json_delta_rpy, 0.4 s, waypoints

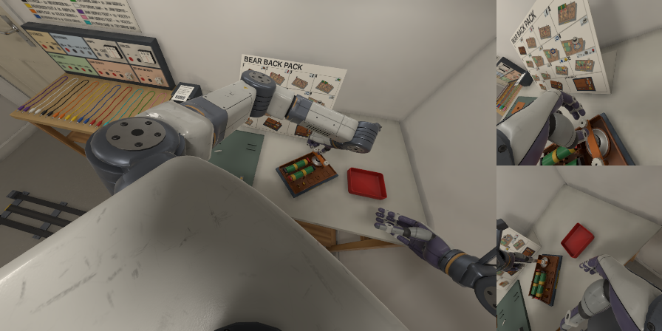R 443 -135 146, -18 89 -41, 79 -11 -60, 96, tips 15 -12 123, 21 106 124, 4 106 125, -13 107 122, -28 104 102. L 573 150 72, 0 0 -100, -29 -96 0, 24, tips 15 -27 125, 24 -66 125, 7 -66 125, -10 -40 66, -21 -39 60. Base. Head 47 60. Camera 94 49 634, 33 36 -87, 74 -68 0

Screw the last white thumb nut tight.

{"right": {"position": {"x": 0.2, "y": -0.3, "z": -0.2}, "thumb": {"thumb_x": -0.1, "thumb_y": 0.1, "thumb_z": 0.0}, "index": {"index_x": 0.0, "index_y": -0.1, "index_z": 0.0}, "ring": {"ring_x": 0.0, "ring_y": -0.1, "ring_z": 0.0}, "little": {"little_x": 0.0, "little_y": -0.1, "little_z": 0.0}}, "left": {"position": {"x": 0.1, "y": 0.0, "z": -3.5}, "rotation": {"roll": 0.0, "pitch": 0.0, "yaw": -0.6}, "grip": 0.12, "thumb": {"thumb_x": 0.0, "thumb_y": -6.0, "thumb_z": 0.0}, "index": {"index_x": 0.1, "index_y": 7.4, "index_z": 0.1}, "middle": {"middle_x": 0.0, "middle_y": 5.9, "middle_z": 0.0}, "ring": {"ring_x": -0.1, "ring_y": 0.0, "ring_z": -0.3}, "little": {"little_x": 0.5, "little_y": 0.0, "little_z": -0.7}}}
